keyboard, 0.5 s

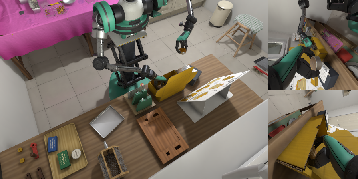R 241 1045 677, 28 82 -51, 87 1 49, 46, tips 15 15 124, 24 76 125, 6 76 125, -10 43 56, -22 41 51. L 397 894 939, 28 82 -49, 87 0 50, 52, tips 14 -13 124, 23 -80 126, 7 -79 125, -10 -43 56, -22 -42 51. Base. Camera 1883, 2 84 54, 100 -3 0

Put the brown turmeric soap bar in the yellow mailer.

R> f11 x14 thumb 0 -9 1 index 0 5 1 middle 1 3 2 L> x15
